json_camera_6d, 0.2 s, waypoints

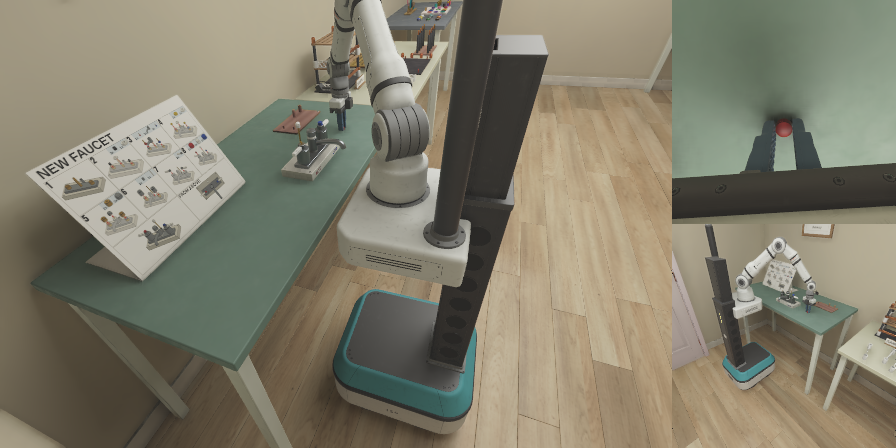R 25 -390 1363, 8 76 65, 38 -62 68, 17. Base. Camera 1457, -8 -76 -64
{"arm": {"position": [0.025, -0.390, 1.363], "rotation": [-0.920, -0.196, 0.340, 0.385, -0.621, 0.683], "gripper": 0.017}, "base": [0.000, 0.000, 0.000]}

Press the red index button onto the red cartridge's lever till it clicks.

{"arm": {"position": [0.024, -0.393, 1.359], "rotation": [-0.919, -0.193, 0.344, 0.385, -0.622, 0.682], "gripper": 0.008}, "base": [0.000, 0.000, 0.000]}
